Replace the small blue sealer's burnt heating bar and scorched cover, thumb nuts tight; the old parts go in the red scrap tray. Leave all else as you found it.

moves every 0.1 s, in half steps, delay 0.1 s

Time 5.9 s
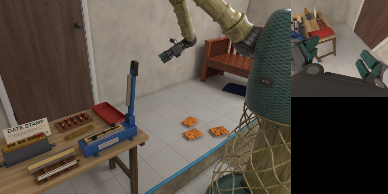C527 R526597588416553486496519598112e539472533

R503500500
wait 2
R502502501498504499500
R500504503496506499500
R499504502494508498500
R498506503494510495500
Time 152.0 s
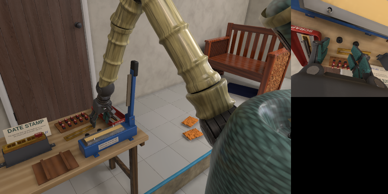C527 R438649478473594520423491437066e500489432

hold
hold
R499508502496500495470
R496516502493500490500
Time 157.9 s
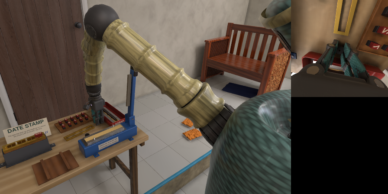C527 R429664500500600500436500577020e466519427

hold
hold
R501478498
R501454498502496501500
R501432496509478509500
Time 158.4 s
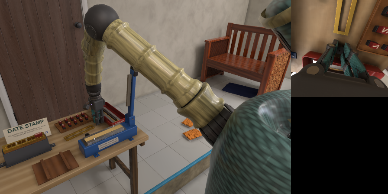C527 R429663500500600500436500577020e467518426

R504426495516458516500
R506426492525450520500
R512436487529448521500
R521438471531436515500
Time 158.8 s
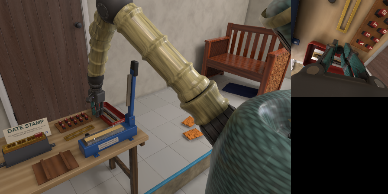C527 R430648500488599510420485558020e480502425

R537438455533422506500
R553450437529410491500
R561468426521406478500
R560488427508412469500
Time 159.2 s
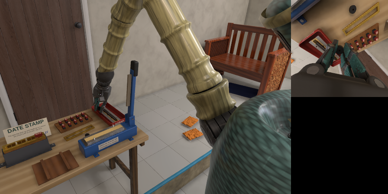C527 R438636491473594522404472501020e504485427

R557502435495424462500
R553508444488436462500
R547512448484446464500e514500525
R541520453484454471500e509508536
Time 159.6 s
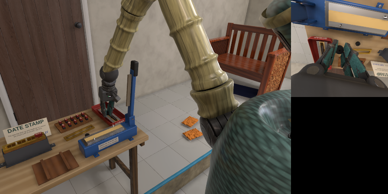C527 R450634477486598511417494445020e513480426

R535530461485462479500
R522534476491478489500
R507530490
R501518498
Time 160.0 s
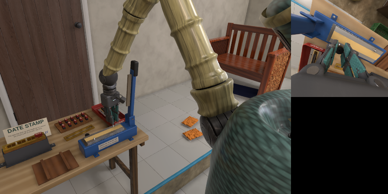C527 R457640469500600500434500424020e514482433

hold
R500498500500500500500
hold
hold
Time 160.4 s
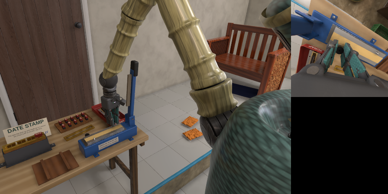C527 R457642468500600500435500424020e512484434

hold
hold
R503502500
R501506498
R500508500
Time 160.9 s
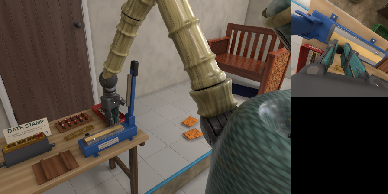C527 R457643468500600500435500424020e512484434

R500508500
R501508498
R501508498
R500508500502500501500
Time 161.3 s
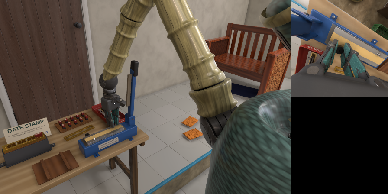C527 R457645468500600500435500424020e510485435

R500506500
R500500500500500500500
hold
hold
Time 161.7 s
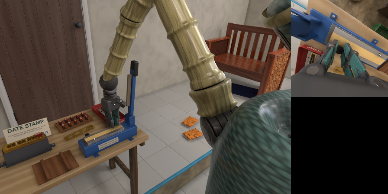C527 R457645468500600500435500424020e510485435

hold
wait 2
R501502498501502498500
R501502498501510498500
R501502498501540498500
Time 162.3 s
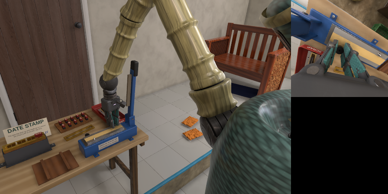C527 R457645468500600500434500425020e510485435

R501502498503572500500
R501502498503594500500
R501502498503602500500
R501502498503606500500
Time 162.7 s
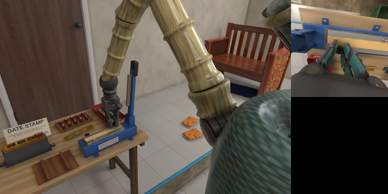C527 R457645468500600500408500462020e504485427

R501500498503606500500
R501500498503606500500
R501500498503604500500
R501500498503604500500e444526430
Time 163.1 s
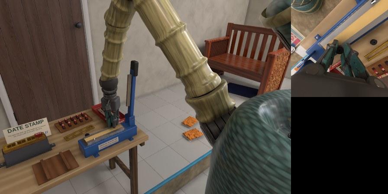C527 R457646468500600499408500538020e493488413

R501498498503604500500
R501498498503604500500
R501498498503604500500
R501498498503604500500
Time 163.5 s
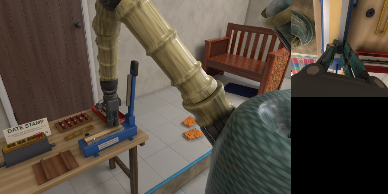C527 R457646468500600499461501592020e482494398

R501496498503604500500
R501496498503604500500
R501496498503600500500
R500496497504588498500
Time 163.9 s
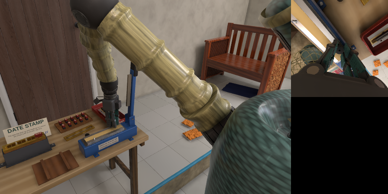C527 R457646468499600498538502593020e470504384

R500496497504572498500
R500496497503542500500
hold
hold
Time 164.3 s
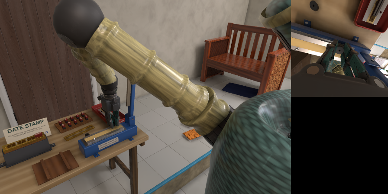C527 R457646468500600499579501562020e464512376

R500494500500496500512
R501494498500488500500
R501494498500458500500
R501498498501426498500
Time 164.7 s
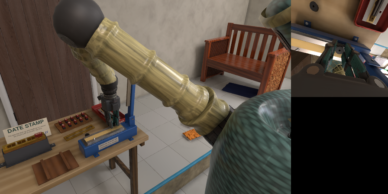C527 R457646468499600499577501564032e464511376

R502500501500406500500
R502500501498400499500
R500500500498396499500
R500500500498396499500
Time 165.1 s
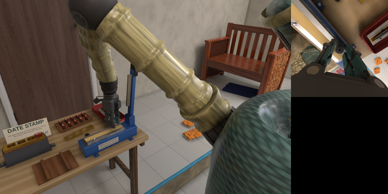C527 R457645468500600500524500597032e472502386

R501500498498396499500
R501500498498398499500
R500498500498398499500
R500498500498396499500
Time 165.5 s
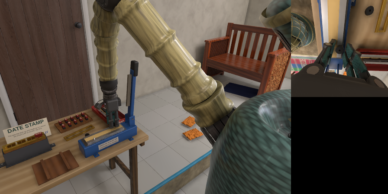C527 R457646468501600500449501586032e483492400

R500500500498396499500
R501500498498398499500
R501500498498398499500
R500500497497398500500
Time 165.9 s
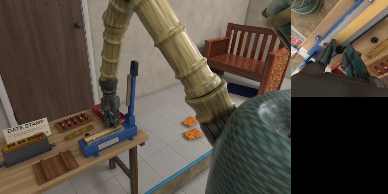C527 R457645468501600500403501525032e494487414

R500500500497398500500
R500500500500400500500
R500500500500410500500
R500498497498428499500
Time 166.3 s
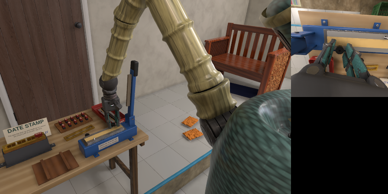C527 R457645469500600500413500450032e505485428

R501498498500460500500
R501500498500486500500
hold
hold
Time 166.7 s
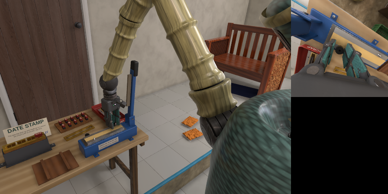C527 R457645468500600500436500424032e509485434

R502500501500504500481
R500500503500512500500
R500498500500542500500
R502498501502574501500
